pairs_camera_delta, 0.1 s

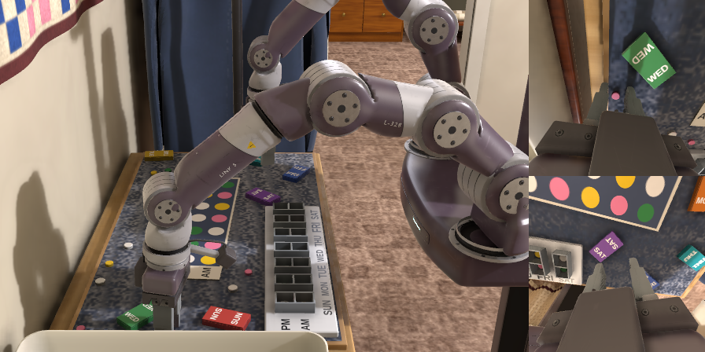R -2 -46 1452, -1 90 43, -36 -40 84, 41. L -151 234 1043, -6 90 43, 14 -42 90, 28. Base. Camera 1466, 0 -90 -43

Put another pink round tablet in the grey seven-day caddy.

R: position x=+0 y=+0 z=+0 | L: position x=+0 y=+0 z=+1 rotation rx=+0.0 ry=-0.2 rz=+0.4 grip=-16 | base forward=+0 left=+0 turn_left=+0.0
